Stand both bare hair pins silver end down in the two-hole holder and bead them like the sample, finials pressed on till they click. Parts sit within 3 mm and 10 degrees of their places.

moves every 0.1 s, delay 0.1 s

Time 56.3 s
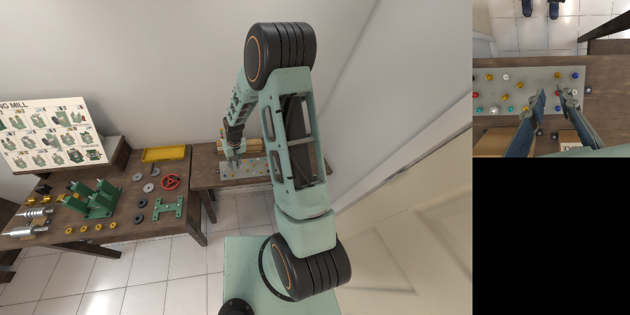C551 R499665368500600500407501464026e517522324

R494503490
R497502495
hold
hold
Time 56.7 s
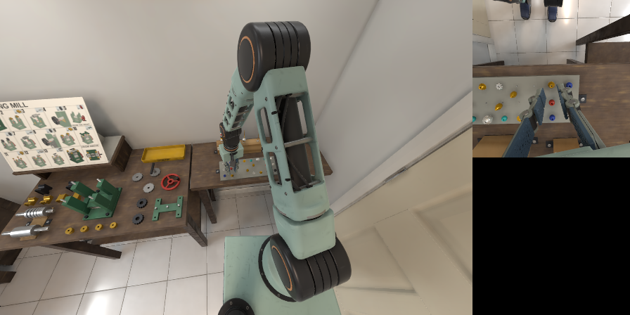C551 R497667365500600500407500464026e516522323

hold
R500506500500500500496
R500513500
R500517500
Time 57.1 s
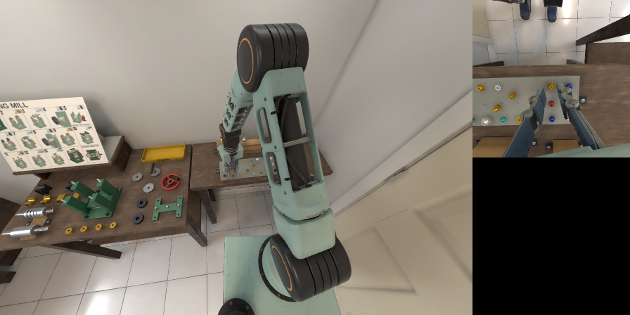C551 R497669365500600500407500464022e515524325

R500517500
R500515500
R500511500
R501506500
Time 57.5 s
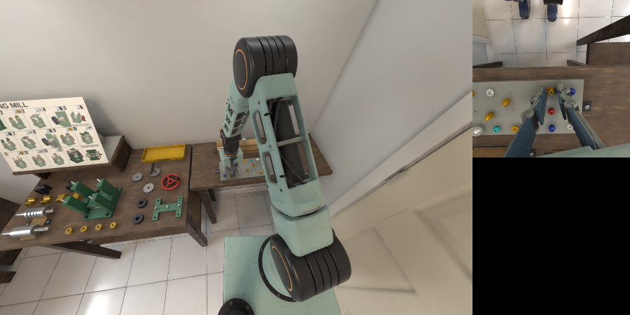C551 R497675365500600500407500464022e514528328

R501505500500500500490
R501506500500500500490
R501506500500500500490
hold
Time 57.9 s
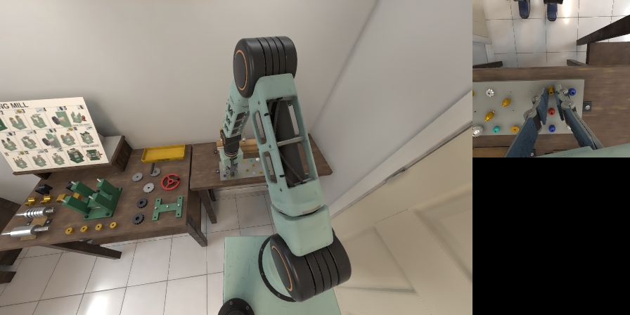C551 R497675366500600500407500464015e514528328

hold
R500505500500501500496
hold
hold
R500501500
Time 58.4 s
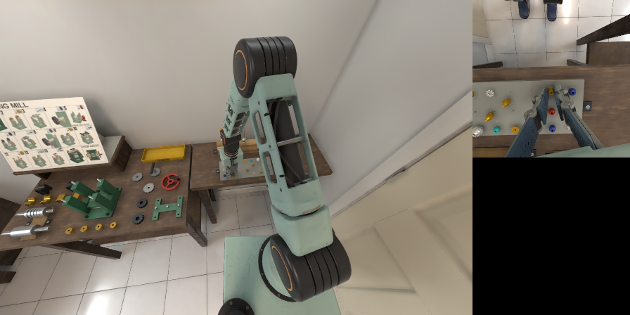C551 R497675366500600500406500465015e514528328

R500495500
R501483502
R504470507
R510462520
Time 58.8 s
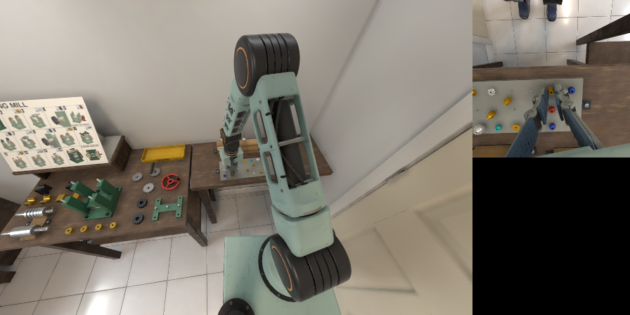C551 R498670366500600500406500465015e516523324

R515459532
R517459539
R519458541500499500500
R519458541
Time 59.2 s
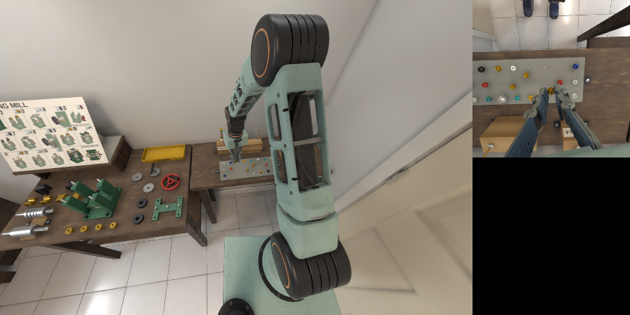C551 R504653380500600500406500465015e524519322

R518459540
R518461540
R516464539
R511472537
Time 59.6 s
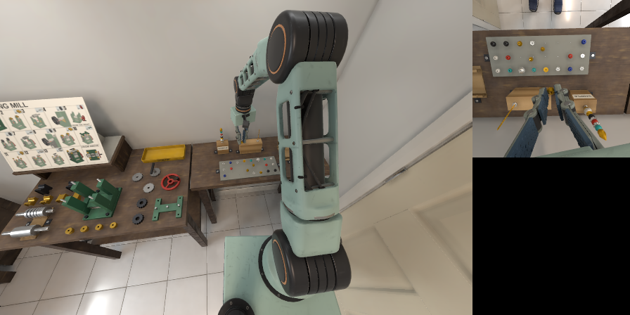C551 R512635397500600500407500464015e529520324

R506481533
R501490526
R499495518
R498498510
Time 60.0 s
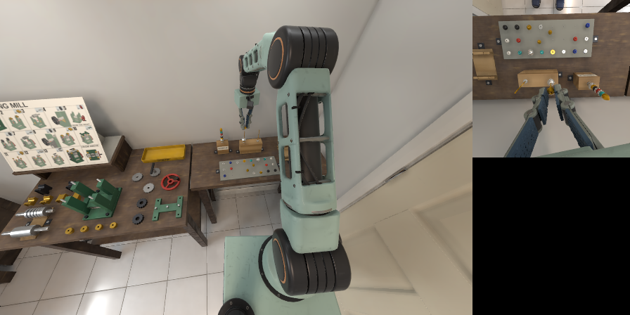C551 R514627410500600500407500464015e529526330

R499499505
hold
hold
hold
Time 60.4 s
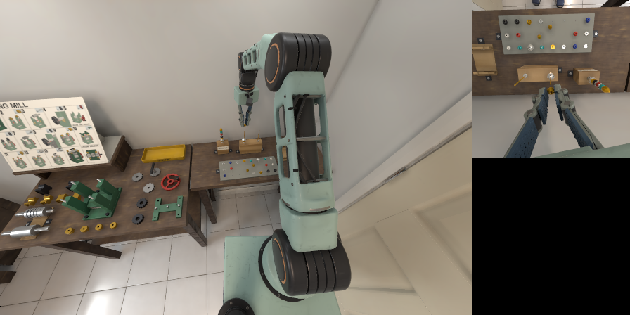C551 R514627412500600500407500464015e529527330

R500504499
R501509498
R501513498
R501515498
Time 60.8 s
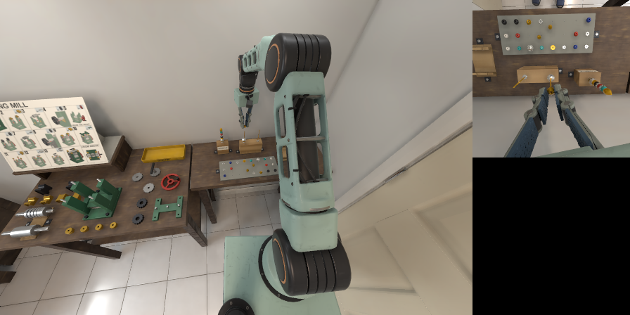C551 R514630411500600500407500464015e529528331

R500516499
R500516500
R500523500
R500531500
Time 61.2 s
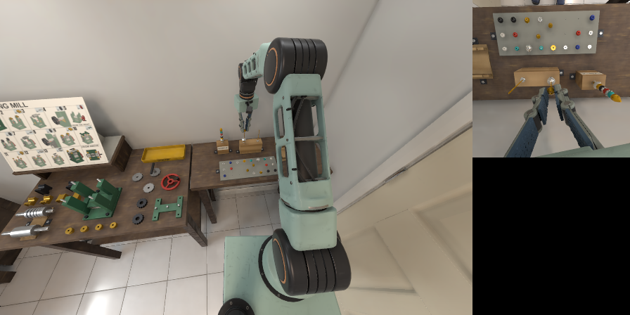C551 R514638411500600500407500464015e529530333

R500532500
R500525500
R500515500
R500507500500500500510
